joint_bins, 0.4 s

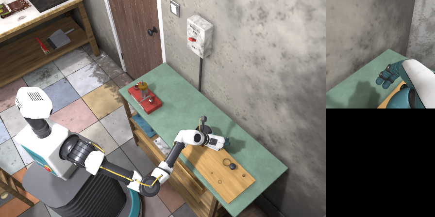R joints 12 61 88 22 -63 104, 511 -658 180, 62 3 -79, 7 -100 2, 50, tips 15 15 124, 23 79 125, 6 80 125, -10 40 66, -21 39 59. Torso joints 337. Base. Camera -243 -842 1496, 48 34 -81, 50 -86 -7

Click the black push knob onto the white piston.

116 123 99 103 136 168 132 128 128 128 128 128 128 128 128 128 128 128 128 128 128 128 128 128 128 128
